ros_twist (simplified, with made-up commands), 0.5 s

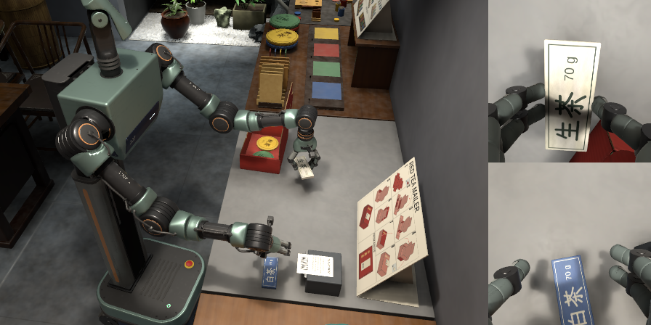R 616 -131 890, 4 53 -85, 100 5 8, 80, tips 0 -49 145, 12 48 147, -12 48 146. L 635 271 915, 2 2 -100, -87 -50 -3, 43, tips 0 29 145, 12 -30 146, -12 -30 146. Base. Camera 814 -990 2054, -24 71 -67, 95 31 -1

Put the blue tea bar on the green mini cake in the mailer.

right_twist: {linear: {x: 0.022, y: -0.046, z: -0.040}, angular: {x: -0.97, y: 0.02, z: 0.22}}
right_gripper: {position: 0.080}
right_thumb: {thumb_x: 0.000, thumb_y: 0.000, thumb_z: 0.000}
right_index: {index_x: 0.000, index_y: 0.000, index_z: 0.000}
right_middle: {middle_x: 0.000, middle_y: 0.000, middle_z: 0.000}
left_twist: {linear: {x: 0.000, y: 0.001, z: 0.000}, angular: {x: 0.00, y: 0.00, z: 0.00}}
left_gripper: {position: 0.028}
left_thumb: {thumb_x: 0.000, thumb_y: 0.002, thumb_z: 0.002}
left_index: {index_x: 0.000, index_y: 0.002, index_z: 0.000}
left_middle: {middle_x: 0.000, middle_y: 0.000, middle_z: 0.000}
cmd_vel: {linear: {x: 0.000, y: 0.000}, angular: {z: 0.000}}
